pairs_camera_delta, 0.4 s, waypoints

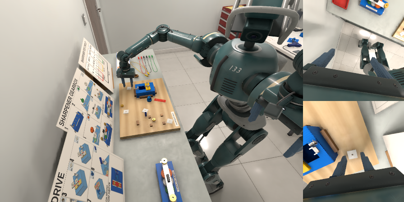R -160 -109 1115, 5 74 67, -100 -2 9, 42. L 317 87 437, 5 74 67, -29 -63 72, 110. Base. Camera 706, -5 -74 -67

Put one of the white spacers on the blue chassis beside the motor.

R: position x=+4 y=+11 z=+10 rotation rx=+0.0 ry=+0.4 rz=+0.3 | L: position x=+0 y=+0 z=+0 | base forward=+0 left=+0 turn_left=+0.0
